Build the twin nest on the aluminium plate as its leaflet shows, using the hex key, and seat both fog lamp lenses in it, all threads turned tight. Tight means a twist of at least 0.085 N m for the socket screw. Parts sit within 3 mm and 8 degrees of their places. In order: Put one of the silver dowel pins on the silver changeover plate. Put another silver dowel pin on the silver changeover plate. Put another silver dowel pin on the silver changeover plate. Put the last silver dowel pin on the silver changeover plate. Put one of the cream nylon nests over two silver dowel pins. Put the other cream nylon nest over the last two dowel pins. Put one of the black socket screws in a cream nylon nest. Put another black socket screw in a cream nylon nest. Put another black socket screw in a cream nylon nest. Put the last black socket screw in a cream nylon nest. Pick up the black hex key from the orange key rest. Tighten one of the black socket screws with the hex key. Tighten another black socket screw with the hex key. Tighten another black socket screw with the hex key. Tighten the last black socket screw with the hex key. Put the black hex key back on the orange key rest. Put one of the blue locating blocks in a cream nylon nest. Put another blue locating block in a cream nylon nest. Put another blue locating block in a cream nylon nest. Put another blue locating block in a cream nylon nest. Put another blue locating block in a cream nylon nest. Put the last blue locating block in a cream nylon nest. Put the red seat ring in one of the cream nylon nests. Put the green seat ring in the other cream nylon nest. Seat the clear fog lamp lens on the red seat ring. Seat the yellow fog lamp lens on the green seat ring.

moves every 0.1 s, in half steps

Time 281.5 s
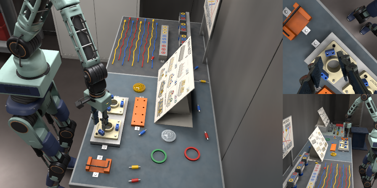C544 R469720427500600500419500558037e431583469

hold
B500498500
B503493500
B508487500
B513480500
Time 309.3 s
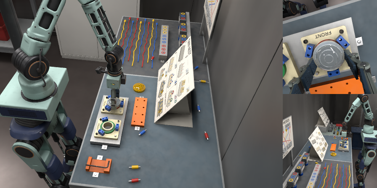C544 R481733474499600500510500599068e441585483

hold
hold
hold
hold
hold
R500490500
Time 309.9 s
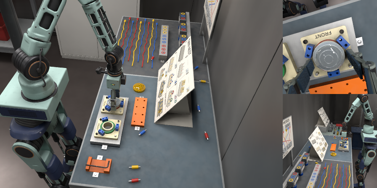C544 R481733474499600500510500599080e442586483

R500474500
R507456508
R519442524
R538448551500500500507
R559474579
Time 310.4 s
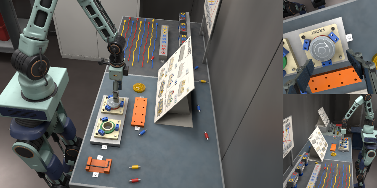C544 R485722480500600501510499599081e433581483

R575504596e522544567
R578524603
R575536601501498498500
R571542592
R562546582501500498500
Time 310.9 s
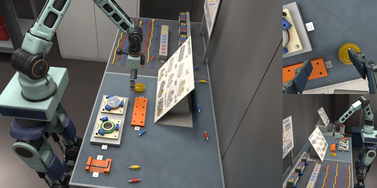C544 R504727506499600499510501600087e442597500

R550546566501500498500
R532540545
R519532524
R509520509
hold
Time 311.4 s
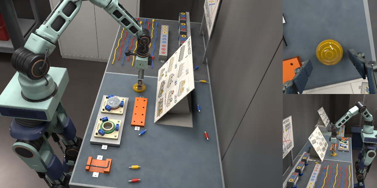C544 R512737517499600499510501600087e449608507

R502502501
hold
R500500500
R500504500
R501514498
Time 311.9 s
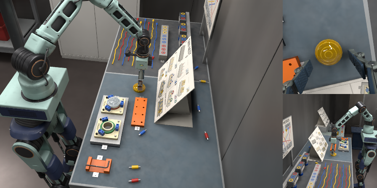C544 R512738517500600500510500600087e449608507

R501524498
R500530500
R500528500
R500522500e504514509
R500512500
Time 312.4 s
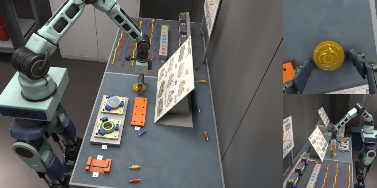C544 R512745517500600500510500600087e451612508

hold
hold
R501500498500500500466
hold
hold
hold
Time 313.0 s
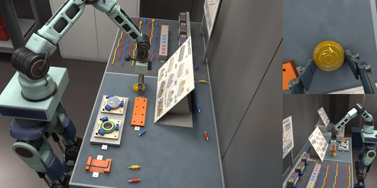C544 R512745516500600500510500600069e452613509

hold
hold
hold
hold
R500486500
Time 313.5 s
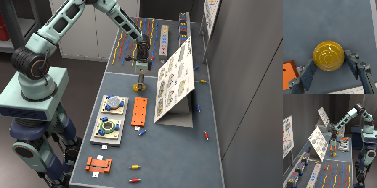C544 R512745516500600500510500600068e452613509

R497468496
R490444481
R481430460
R471430436
R461442414
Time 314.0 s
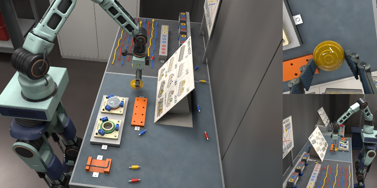C544 R508729506501600500510499600068e445600502

R455458400e472442448
R452468393e476450448
R450478392e481454444
R451482391e484460441
R449488390e488466443
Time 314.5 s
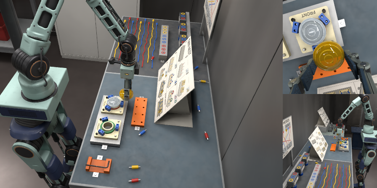C544 R495721477501600501509499600068e439585485

R451494391e492472445
R451498391e496478445
R451502391499500502500e499482444
R452508396e506488448
R455514407e513494455
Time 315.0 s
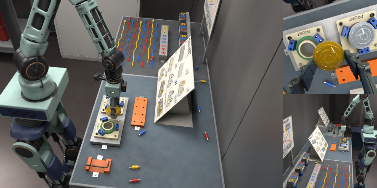C544 R482722448500600501509499600068e438579469

R465520426e519500465
R475524443e524508472
R484526464e526510482
R492522482e522510489
Re514506496
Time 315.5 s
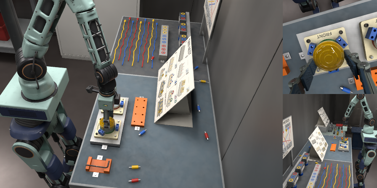C544 R477728437500600500509500600068e444580462

hold
R500500500
hold
hold
R502500501
R504502500
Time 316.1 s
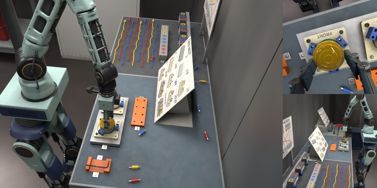C544 R477728437500600500509500600068e445581462

R504506500
R503510499
R500512500
R500512500
R500512500
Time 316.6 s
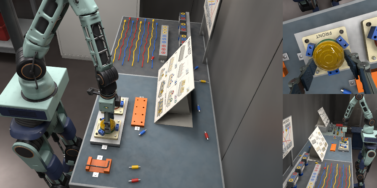C544 R477731437500600500509500600068e448582461

R500512500
R500510500
R500508500
hold
hold
